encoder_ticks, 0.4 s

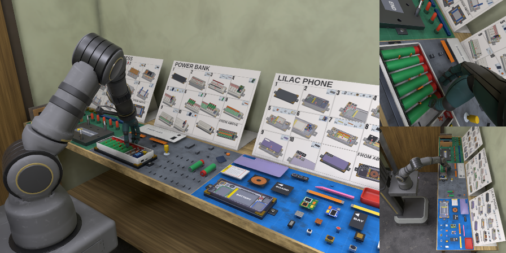R joints 22 36 54 106 -55 34 41, 486 188 36, -17 -7 -98, 92 36 -19, 42, tips 12 11 104, 17 66 105, 4 66 105. Torso joints 488. Base. Camera -184 -594 494, 74 57 -37, 60 -80 -2
2297,2456,2663,3256,1417,2437,2515,42,12,11,104,17,66,105,4,66,105,488,0,0,2048

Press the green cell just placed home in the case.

2282,2462,2641,3267,1396,2416,2535,39,14,14,104,17,67,105,4,66,105,487,0,0,2048
